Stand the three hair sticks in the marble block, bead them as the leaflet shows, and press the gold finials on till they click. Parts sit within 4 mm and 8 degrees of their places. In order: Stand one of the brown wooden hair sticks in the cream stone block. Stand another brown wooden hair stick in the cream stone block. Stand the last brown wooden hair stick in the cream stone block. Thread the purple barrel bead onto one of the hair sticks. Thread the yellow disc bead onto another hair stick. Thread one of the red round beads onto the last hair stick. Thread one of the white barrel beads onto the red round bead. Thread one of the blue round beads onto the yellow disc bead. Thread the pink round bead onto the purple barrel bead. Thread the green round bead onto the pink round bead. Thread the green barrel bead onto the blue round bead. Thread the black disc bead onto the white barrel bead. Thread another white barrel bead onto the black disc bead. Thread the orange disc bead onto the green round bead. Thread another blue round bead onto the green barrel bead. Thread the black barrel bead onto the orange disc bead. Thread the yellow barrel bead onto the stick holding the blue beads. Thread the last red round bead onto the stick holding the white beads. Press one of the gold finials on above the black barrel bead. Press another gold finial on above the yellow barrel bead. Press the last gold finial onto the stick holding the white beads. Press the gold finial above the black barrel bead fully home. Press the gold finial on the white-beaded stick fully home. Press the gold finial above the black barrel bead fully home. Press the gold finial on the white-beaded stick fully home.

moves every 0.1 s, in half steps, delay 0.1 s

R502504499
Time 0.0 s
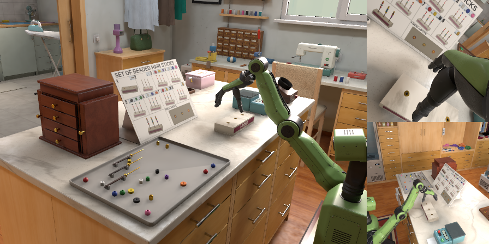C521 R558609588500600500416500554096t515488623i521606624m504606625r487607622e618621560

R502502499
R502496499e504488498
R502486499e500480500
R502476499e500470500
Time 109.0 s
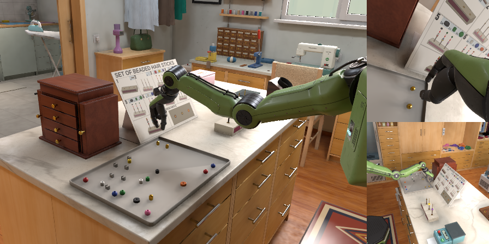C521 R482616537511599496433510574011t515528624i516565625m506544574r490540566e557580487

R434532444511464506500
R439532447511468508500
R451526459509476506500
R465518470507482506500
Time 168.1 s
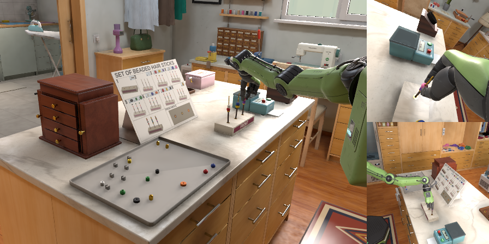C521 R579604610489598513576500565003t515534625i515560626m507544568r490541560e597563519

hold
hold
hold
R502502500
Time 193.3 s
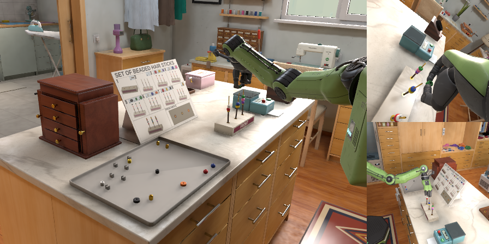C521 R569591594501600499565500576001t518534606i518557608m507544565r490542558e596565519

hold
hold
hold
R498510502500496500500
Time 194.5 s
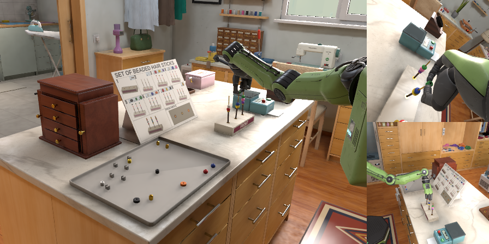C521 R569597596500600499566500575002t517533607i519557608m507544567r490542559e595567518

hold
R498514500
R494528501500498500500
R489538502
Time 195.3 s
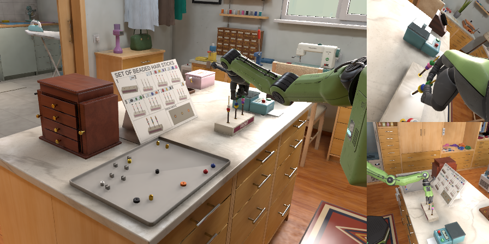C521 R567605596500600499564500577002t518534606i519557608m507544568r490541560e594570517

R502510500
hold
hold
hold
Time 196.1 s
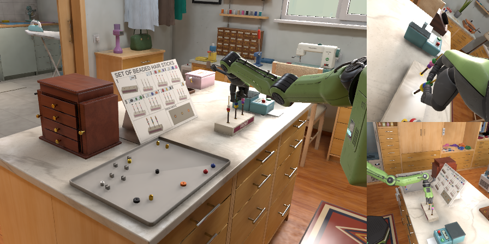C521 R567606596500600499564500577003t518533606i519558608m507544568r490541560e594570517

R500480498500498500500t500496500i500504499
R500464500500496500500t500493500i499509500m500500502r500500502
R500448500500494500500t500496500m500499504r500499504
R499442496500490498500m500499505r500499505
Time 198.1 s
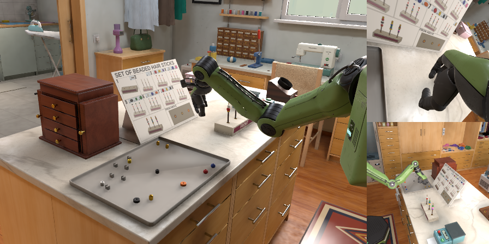C521 R520606540518598497472508596015t518526607i517568608m507543574r490540566e580593498

R441524407490468506500
R441524405490468506500
R444524403492470508500
R446522402492470508500
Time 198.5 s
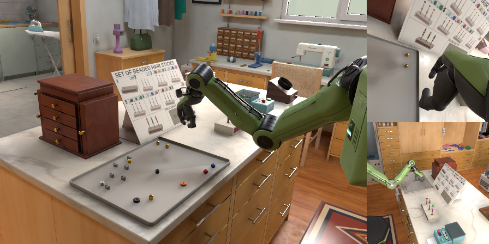C521 R509610520514599495451511586015t518526607i517568608m507543574r490540566e575600487

R448520402492470510500
R448520402492472510500
R449522400490472510500
R451520399489472512500
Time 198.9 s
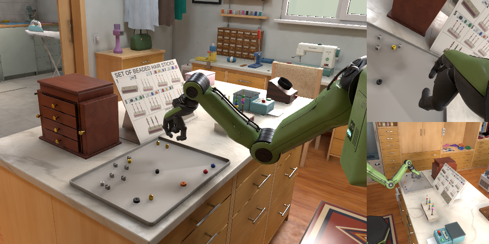C521 R498614500509599491433512573015t518526607i517568608m507543574r490540566e570606474

R453520399491474512500
R455520398491474514500
R455520398489474514500
R457520398489476514500
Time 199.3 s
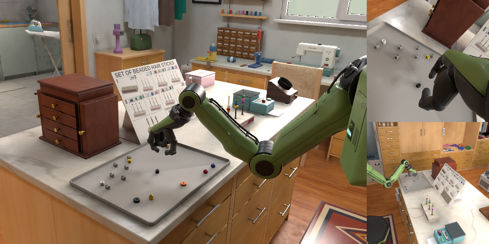C521 R489618479502599486419510558015t518526607i517568608m507543574r490540566e568610460

R457522398489478514500
R459524399491478514500
R462530403491478514500
R469534411493480515500
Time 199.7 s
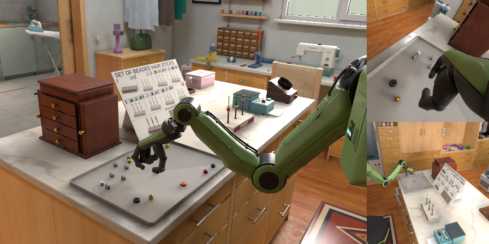C521 R480623458495598479410505543015t518526607i517568608m507543574r490540566e567612446

R476534433495486511500
R485530458498490508500
R492518480
R497510493
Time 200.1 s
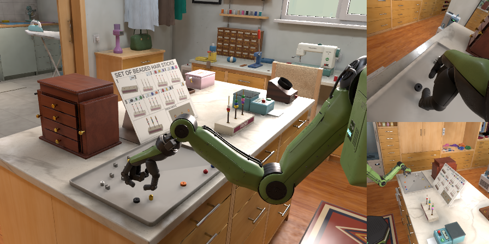C521 R476628448491597476407500536015t518526607i517568608m507543574r490540566e569614439

hold
hold
R496516489500498500500
R492532480500494500500
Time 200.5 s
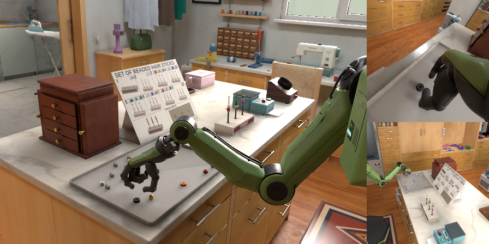C521 R476629447491597476406500535015t518526607i517568608m507543574r490540566e569614438

R492540482
R495536493
R498524498
hold
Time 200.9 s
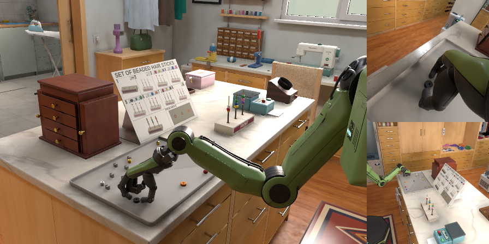C521 R475636444492597476406500533015t518526607i517568608m507543574r490540566e570615436

R500504500
hold
Rt499499500
hold
Rt500505500i501495500
Rt500505500
Ri500495500
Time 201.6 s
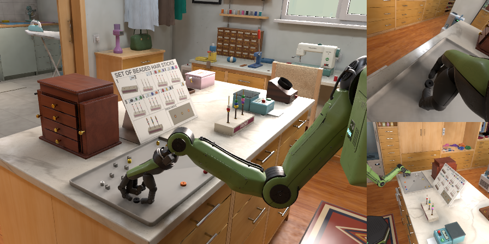C521 R475636444492597475406500533010t517529606i518564608m507543574r490540566e570615436

Ri500495500
Rt500501500i500495500
Rt500502500i501495500
Rt500499499i500499499
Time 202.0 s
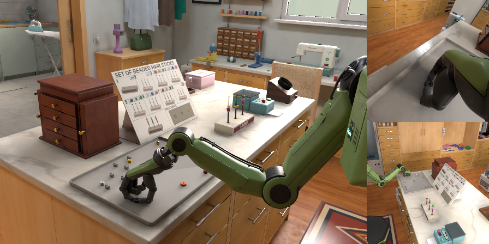C521 R475636444492597476406500533006t517531606i518560608m507543574r490540566e570615436

Rt500502498i500498498m500500497r500501498
R500492500r500500497
R500470500t501504499i501496499m500500497r500500497
R503450515498506500500t500502500i500497499m500500497r500500497
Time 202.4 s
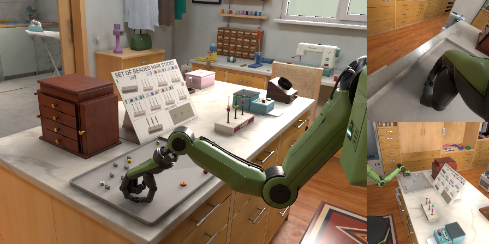C521 R475633445492597475406500533005t518532605i518560607m507543571r490540563e570615437

R509440541495518495500t500501500m500500497r500500497
R519444570494528490500m500500497r500501498
R526456592497534487500
R532468604501536488500
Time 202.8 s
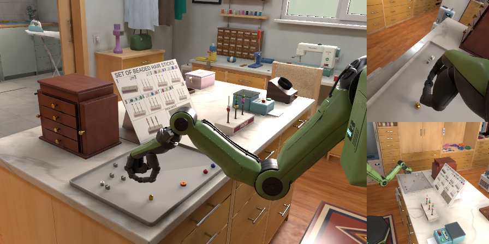C521 R479622457493596474413507549005t518532606i518560608m507543568r490541560e566612446

R534474606503536488500
R538478607503536488500
R538476607505536489500
R539478607504536491500
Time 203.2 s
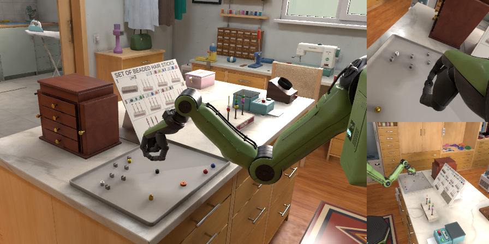C521 R486616479494597477430512570005t518532606i518560608m507543568r490541560e567609461

R542478606506538493500
R542478606506538493500
R542476604505538495500
R543476600505540495500
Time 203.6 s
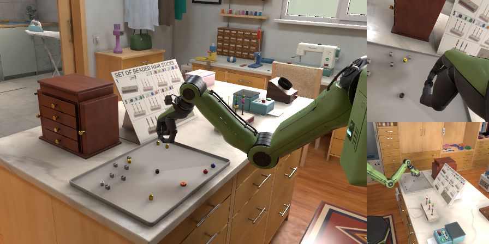C521 R494611501493598482452512587005t518532606i518560608m507543567r490541560e569604476

R546478598505540497500
R546478598505540497500
R548476597506538499500
R547474593506538501500
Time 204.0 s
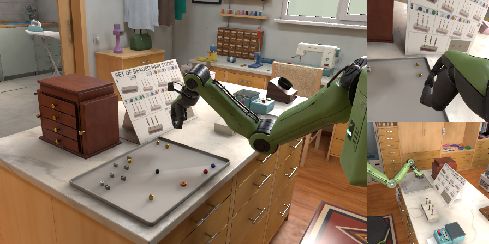C521 R503606522490599488480510597005t518532606i518560608m507543567r490541560e573598488

R549476591506538501500
R549476591507540504500
R550476589507540506500
R552474588507538506500
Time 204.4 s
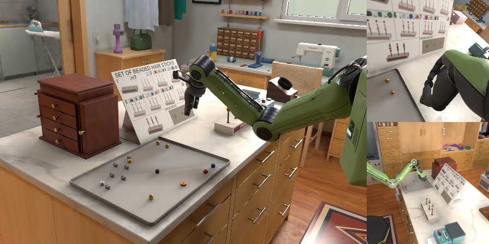C521 R512600541485599496508505600005t518532606i518560608m507543567r490541560e578592498

R553474586509538506500
R553474584508536508500
R552476579508536508500
R545478565508530508500
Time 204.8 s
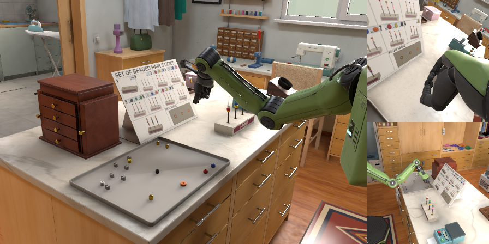C521 R523595559479598506534502594005t518532606i518560608m507543567r490541560e583585505

R535484547506522508500
R523492528505514505500
R511498513
hold
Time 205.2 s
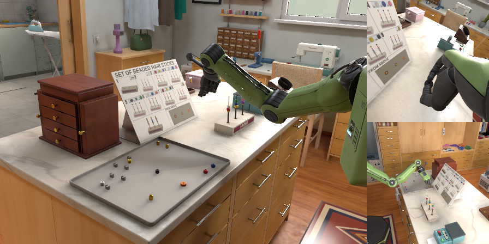C521 R527592567476596512545500590005t518532606i518560608m507543567r490541560e586582508

hold
hold
B500500495
B500500481
B500500462
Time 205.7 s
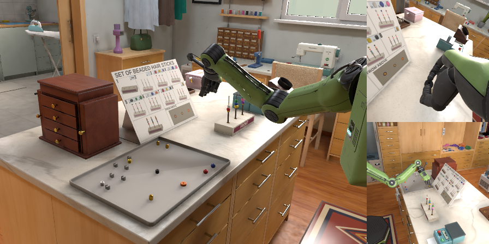C521 R530592568477597512546500589005t518532606i518560608m507543567r490541560e588582509

R506502501 B500500449
B500500447
B500500458
B500500477
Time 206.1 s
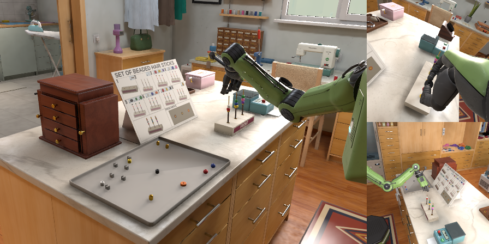C521 R557592580479597515558500581005t518532606i518560608m507543567r490541560e605582513

R496502498
R496502498
R498502498
hold
